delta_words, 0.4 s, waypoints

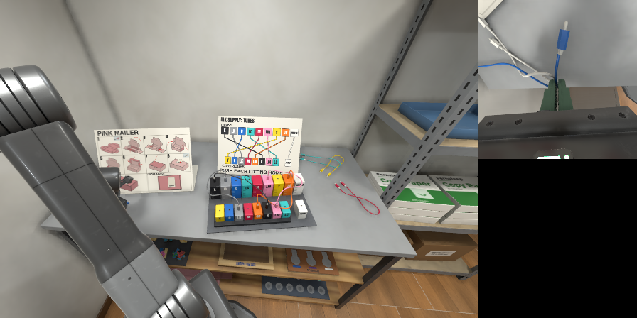R -505 628 430, -38 92 2, 89 38 -25, 3. Base. Head -38 39. Camera 681, 0 62 78, 100 0 0

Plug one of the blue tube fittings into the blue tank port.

R right 55 down 7 away 16 tipnear 17 cw 44 tipleft 5 close 3 B500500500
